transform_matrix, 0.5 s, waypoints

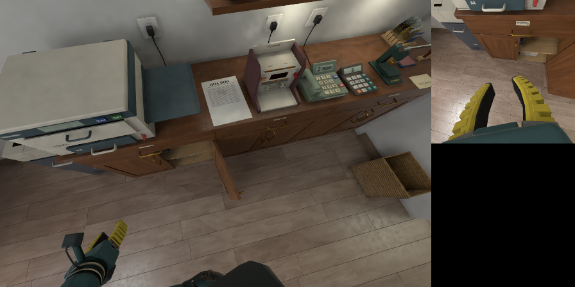R 315 291 912, 52 7 -85, 14 -99 0, 39. Base. Camera 249 -26 1412, 32 -17 -93, -47 -88 0
matrix: 0.844 0.137 0.518 0.315 0.116 -0.991 0.074 0.291 0.523 -0.002 -0.852 0.912; gripper: 0.039
base: 0.000 0.000 0.000

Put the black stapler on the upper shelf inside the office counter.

matrix: 0.844 0.137 0.519 0.315 0.116 -0.991 0.073 0.291 0.524 -0.002 -0.852 0.940; gripper: 0.038
